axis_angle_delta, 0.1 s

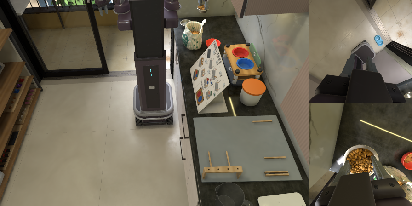R 268 -465 196, 7 -10 -99, -86 -50 -1, 65. L 242 365 198, 0 0 -100, 64 -77 0, 36. Base. Camera -1648 -26 1260, 64 1 -77, -4 -100 -4

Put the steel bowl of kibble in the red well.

right position: -3.8 -0.3 2.6; rotation: -0.13 0.40 -0.91 1.7; gripper: 7.4
left position: 0.0 0.0 0.0
base: 0.0 0.0 0.0
